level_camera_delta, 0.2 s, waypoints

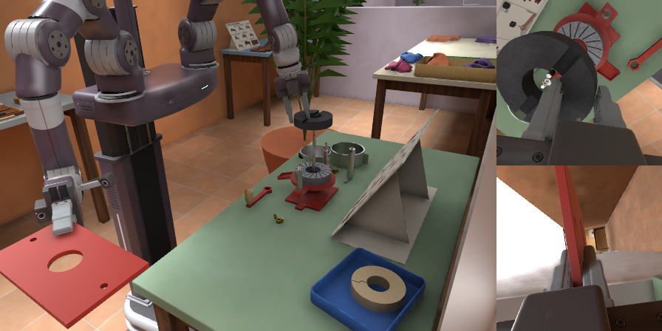R -318 354 489, 42 -1 -91, -1 100 -1, 12. L 134 351 1017, 22 98 -2, -97 22 8, 38. Base. Camera 622, -2 44 90, 100 4 0

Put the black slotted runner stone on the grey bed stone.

R499499500499500499488 L501576499500500500497 B500500500
